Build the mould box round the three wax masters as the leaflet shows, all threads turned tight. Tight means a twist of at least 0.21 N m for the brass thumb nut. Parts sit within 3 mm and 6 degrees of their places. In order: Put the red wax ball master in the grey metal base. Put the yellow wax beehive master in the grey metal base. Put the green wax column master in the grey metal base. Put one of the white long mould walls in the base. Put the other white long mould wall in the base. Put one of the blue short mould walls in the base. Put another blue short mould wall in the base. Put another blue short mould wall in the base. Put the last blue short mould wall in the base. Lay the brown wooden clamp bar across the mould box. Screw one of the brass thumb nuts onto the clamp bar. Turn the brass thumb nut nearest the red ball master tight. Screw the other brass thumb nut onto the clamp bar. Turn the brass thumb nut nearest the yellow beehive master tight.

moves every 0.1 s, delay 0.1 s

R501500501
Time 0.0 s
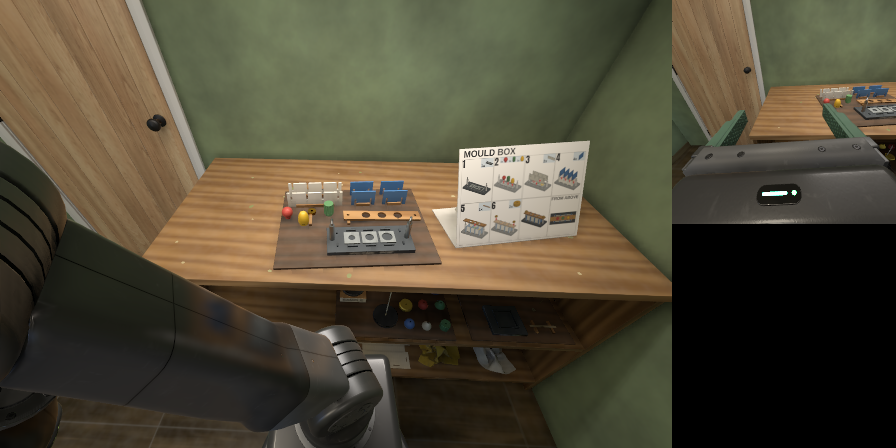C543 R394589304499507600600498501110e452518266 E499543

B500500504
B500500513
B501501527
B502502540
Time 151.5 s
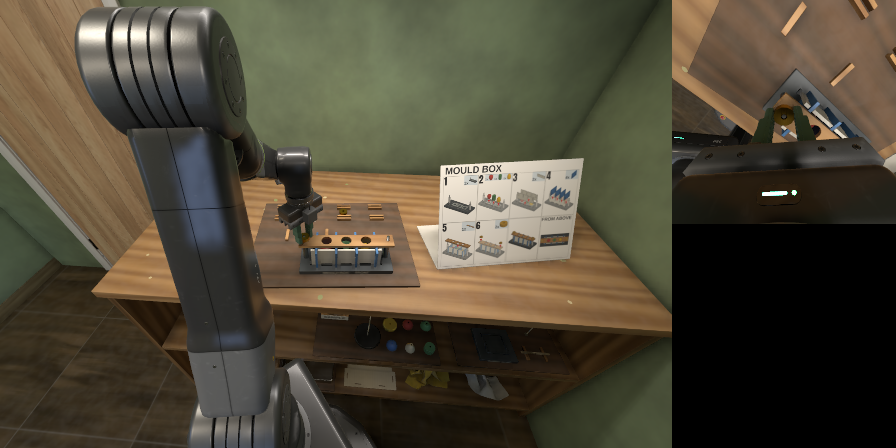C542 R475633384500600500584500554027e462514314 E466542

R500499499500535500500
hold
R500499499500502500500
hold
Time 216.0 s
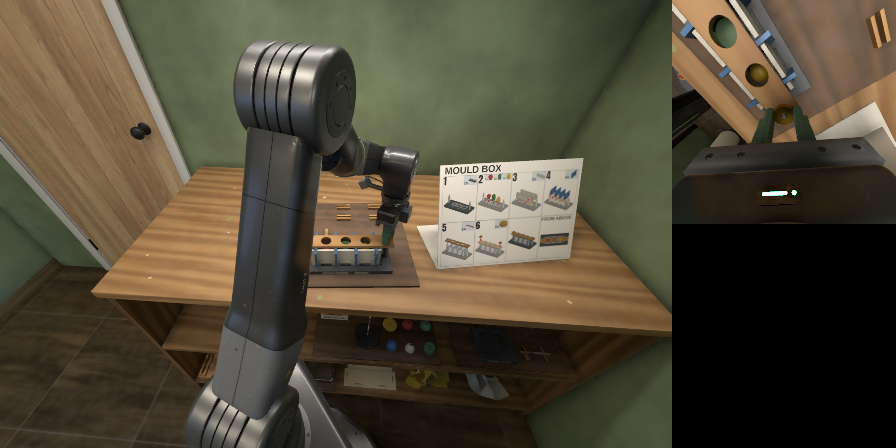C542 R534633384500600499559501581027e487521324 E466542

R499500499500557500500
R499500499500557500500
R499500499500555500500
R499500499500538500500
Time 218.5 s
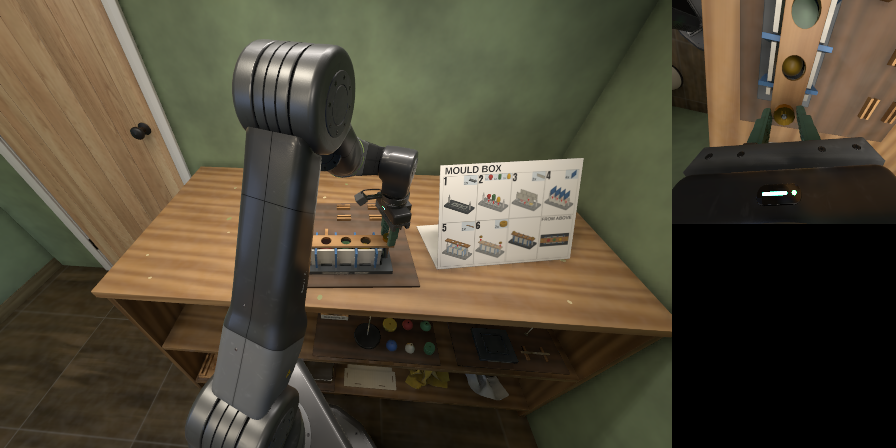C542 R534633384501600500463501593035e487521324 E466542

R499499499500443500500
R499500500500443500500
R499500500500443500500
R499499499500443500500
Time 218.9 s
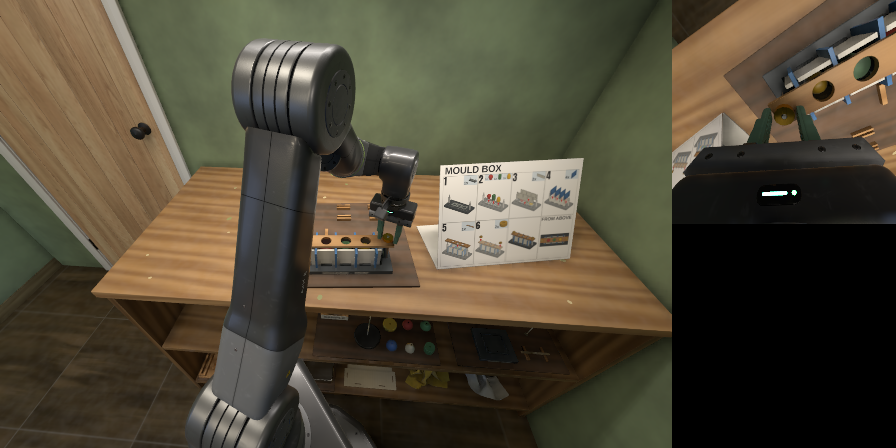C542 R534633384501600501403500524035e487521324 E466542

R499499499500443500500
R499499499500444500500
R500500499500444500500
R500499499500443500500
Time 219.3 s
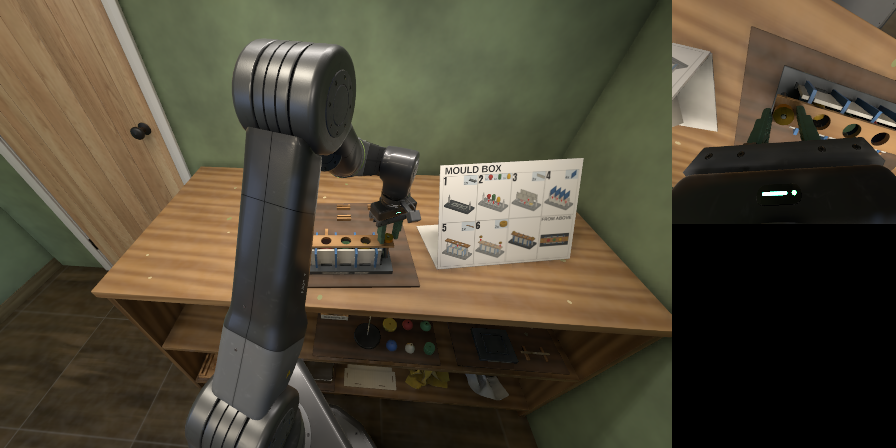C542 R534633384500600501417500444035e487521324 E466542

R499499499500443500500
R499499500500443500500
R499500500500443500500
R499500499500443500500
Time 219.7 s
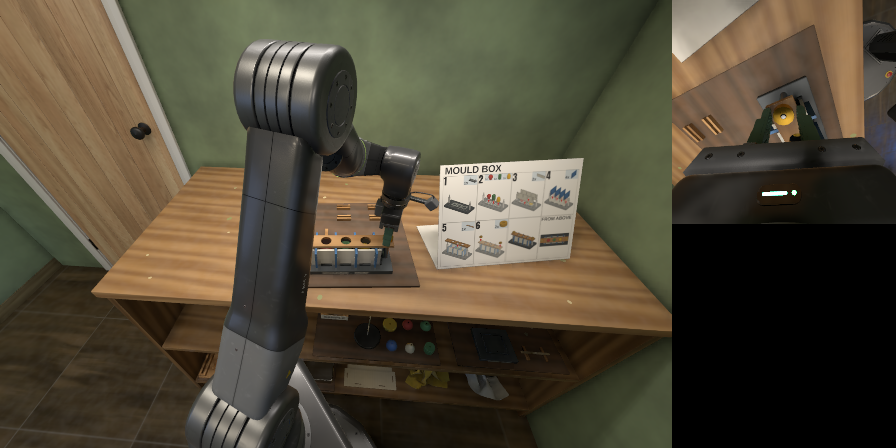C542 R534633384499600501477500403035e487521324 E466542

R499500499500445500500
R500499499500462500500
R500499499501484500500
hold
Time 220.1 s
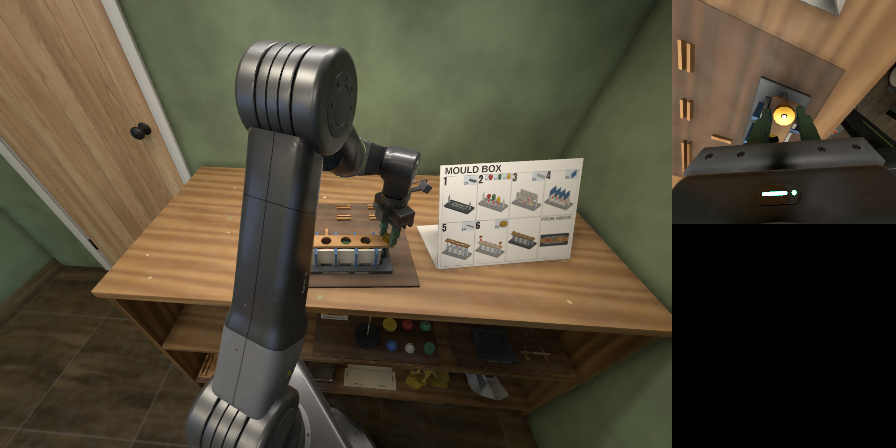C542 R534633384499600500551500414035e487521324 E466542

hold
R499499499500501500487
hold
hold
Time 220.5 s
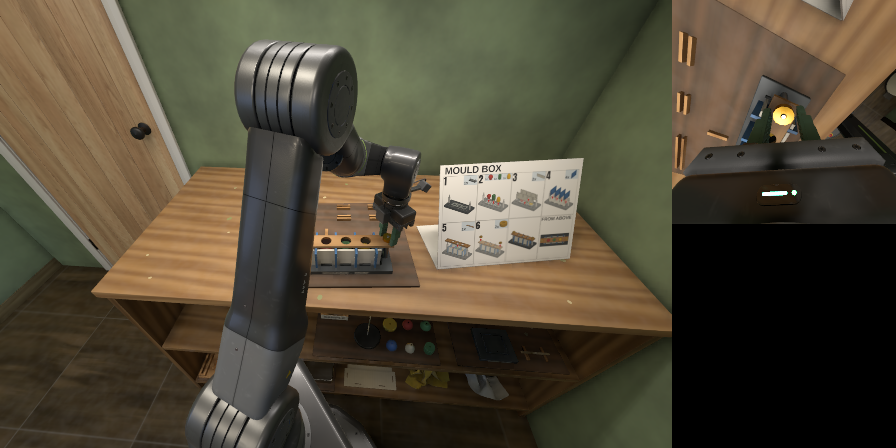C542 R533633384499600500551501414035e487521324 E466542

hold
hold
hold
R500500499500501499493
R500500499500518499500
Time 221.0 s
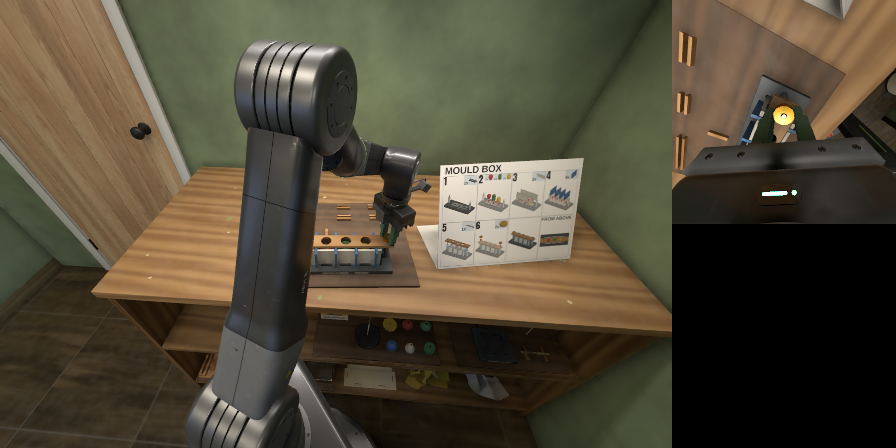C542 R533633384499600501551501414027e487521324 E466542

R500500499500540500500
R500500499500552500500
R500500499500555500500
R500500499500555500500
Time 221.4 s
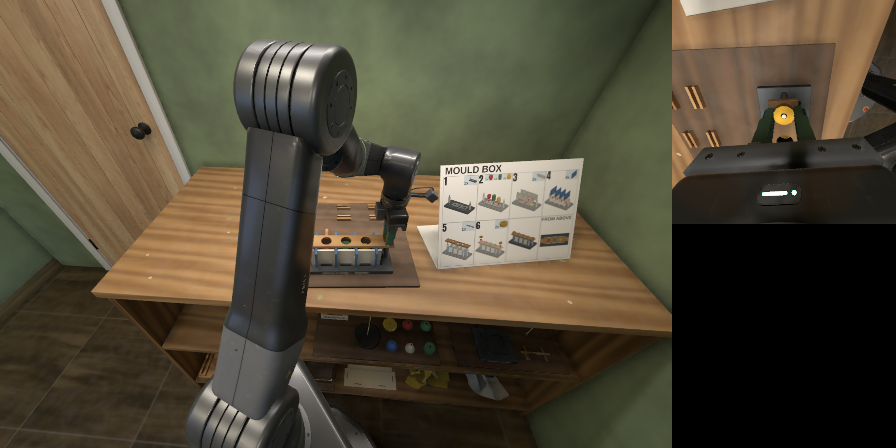C542 R534633384499600501484501401027e487521324 E466542

R500500499500555500500
R500500499500555500500
R500500499500555500500
R500500498500555500500
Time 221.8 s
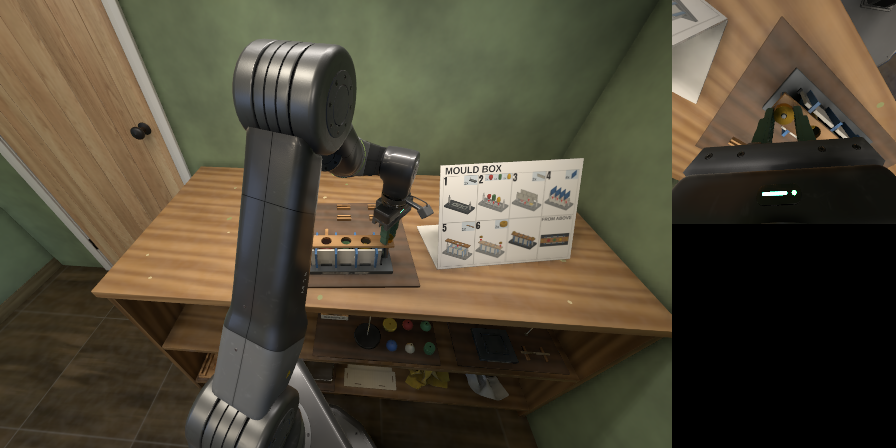C542 R534633384500600501423501436027e487521324 E466542

R500500498500555500500
R500500498500555500500
R500500498500555500500
R500500498500555500500
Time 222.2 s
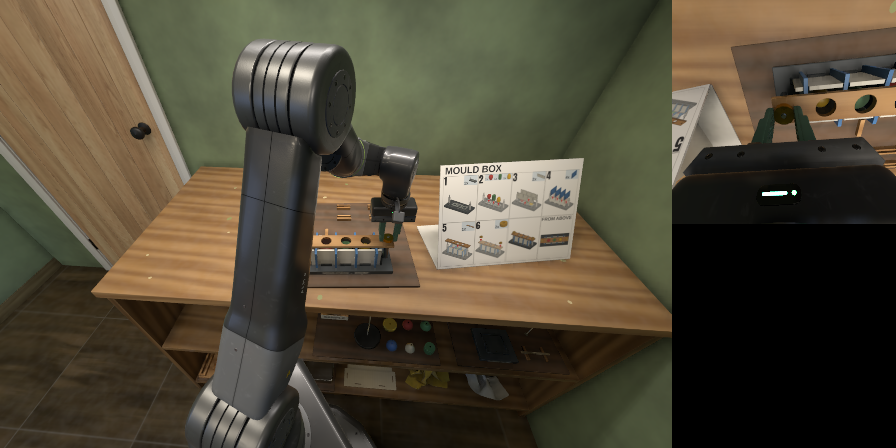C542 R534633384501600501401501512027e487521324 E466542

R499500498500555500500
R499500498500555500500
R499500498500555500500
R499500498500555500500
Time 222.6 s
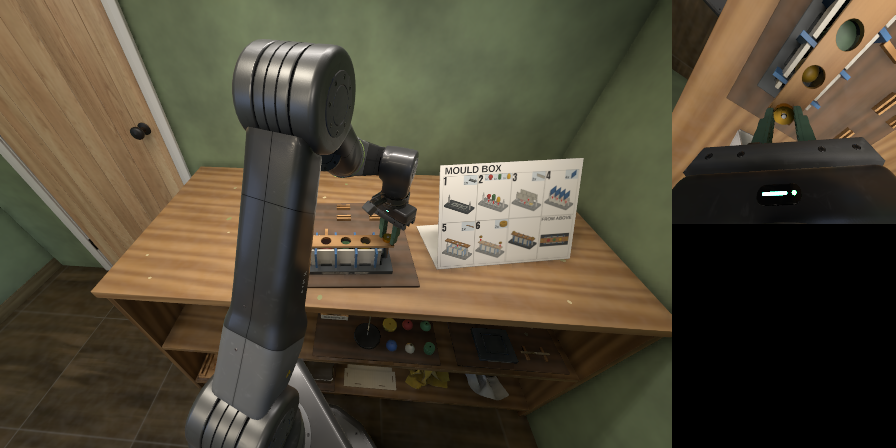C542 R534633384501600500449500586027e487521324 E466542

R499500498500555500500
R499500498500555500500
R499500498500554500500
R499500499500548500500
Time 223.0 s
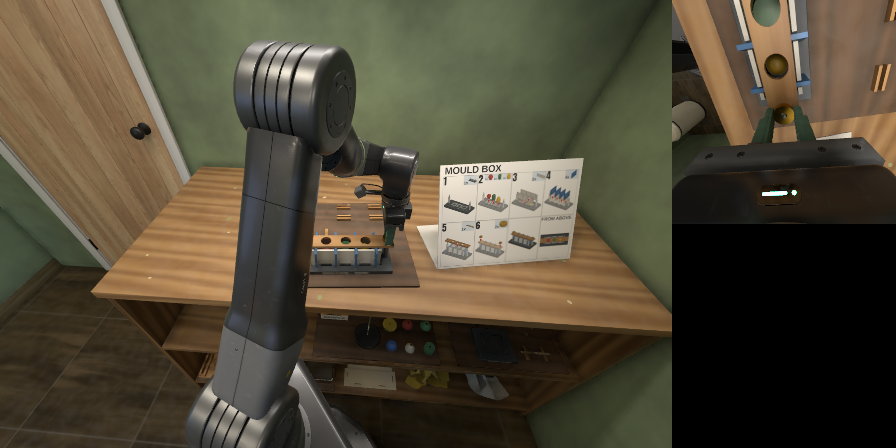C542 R534633384500600499527501596027e487521324 E466542

R499500499500540500500
R499500499500536500504
R499500499500535500500
R499500499500535500500
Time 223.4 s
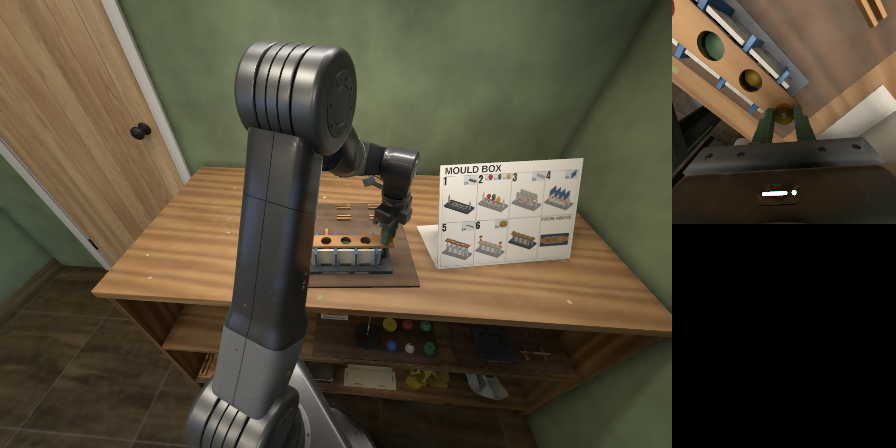C542 R534633384500600499574501567027e487521324 E466542

R499500499500534500500
R499500499500525500500
R499500499500512500490
R499500499500503500490
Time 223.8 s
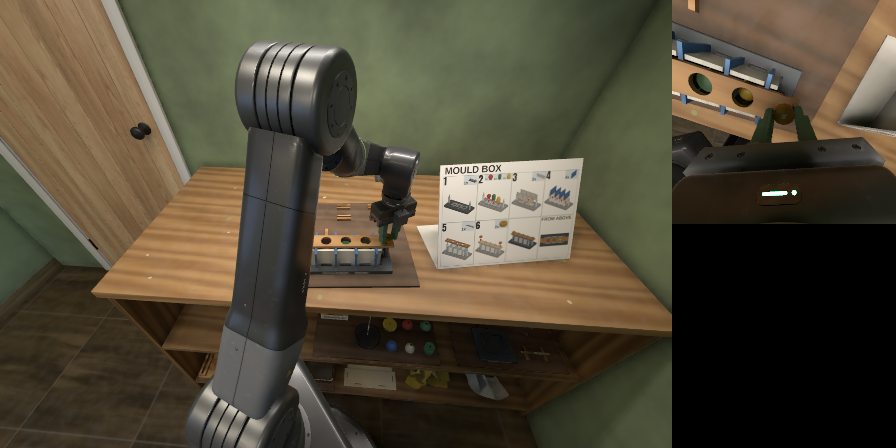C542 R534633384499600499592501540029e487521324 E466542

R499500499500501500490
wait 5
R499500499500510500500
R499500499500519500500
R499500499500523500500
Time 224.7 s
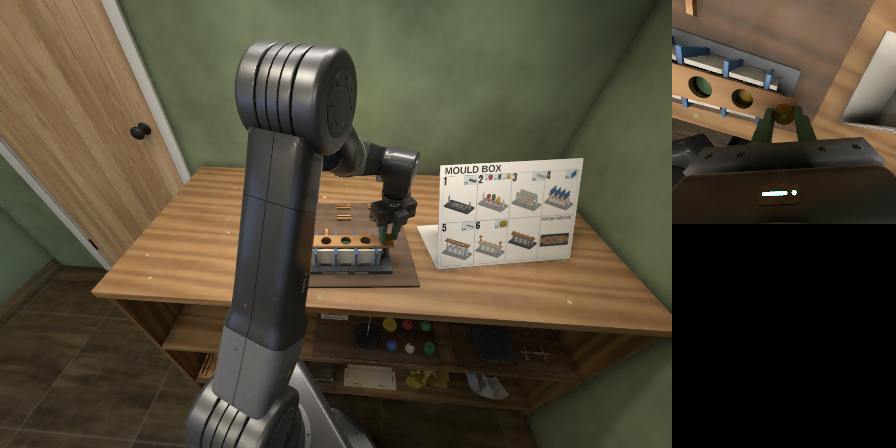C542 R534633384500600499595501531029e487521324 E466542

R499500499500522500500
R499500499500514500500
hold
hold
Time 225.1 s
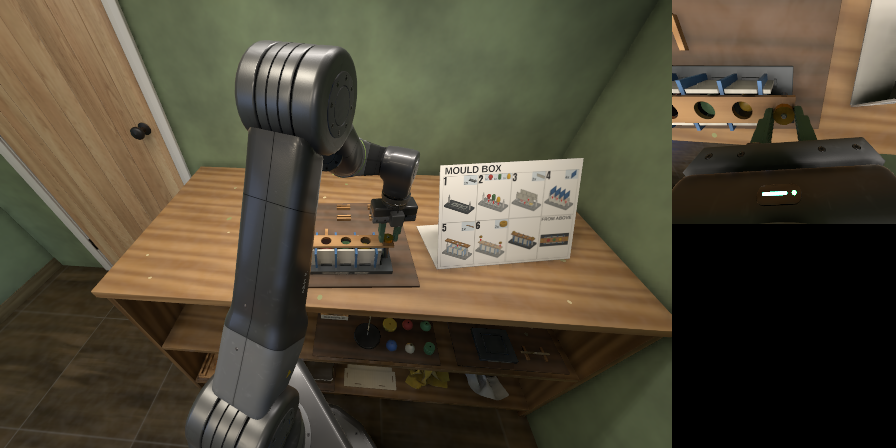C542 R534633384499600499600501508029e487521324 E466542

R499500499500501500510
R499500499500501500507
hold
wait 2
R500499500
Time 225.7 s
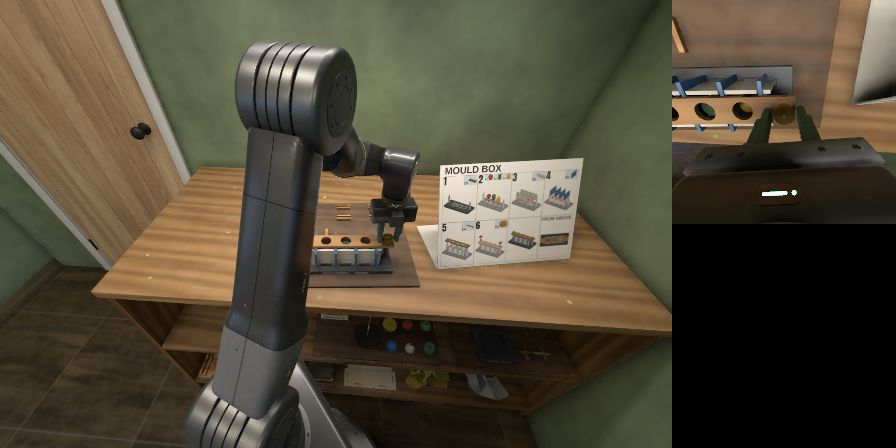C542 R533634383499600499600501506036e487521324 E466542

hold
hold
R499499499500497500500
R499499499500484500500
R499499499500469500500
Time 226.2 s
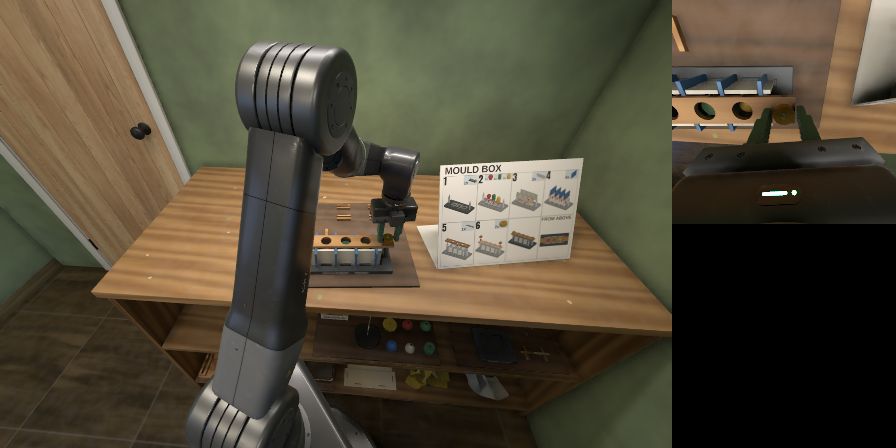C542 R534633384499600499599501516036e487521324 E466542

R499500499500462500500
R500500499500463500500
R500499500500477500500
hold
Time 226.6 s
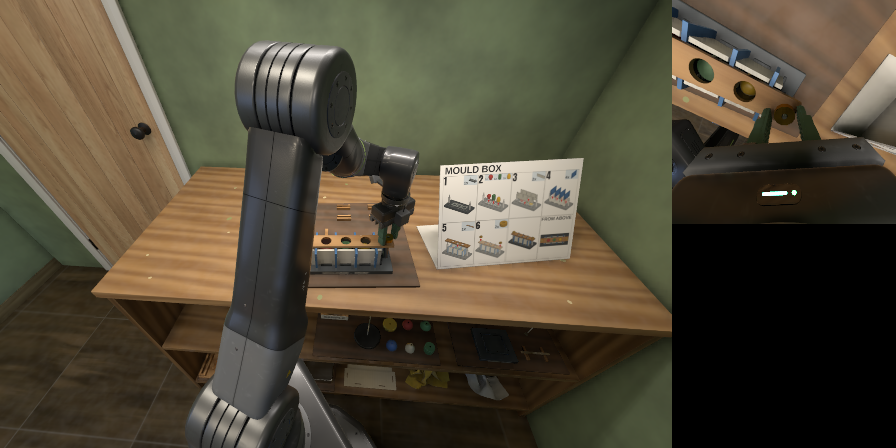C542 R534634384500600499581501558036e487521325 E466542

R499499499500499500500
hold
R499500499500500500486
hold
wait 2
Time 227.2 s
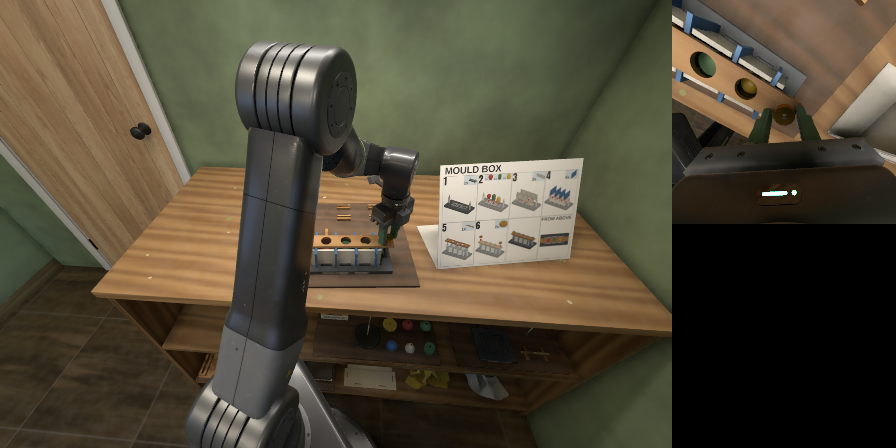C542 R533634384500600499580501561036e487521325 E466542

hold
R499499499
hold
R499499499500500500492
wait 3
R499499499500502500500
R499499499500504500500
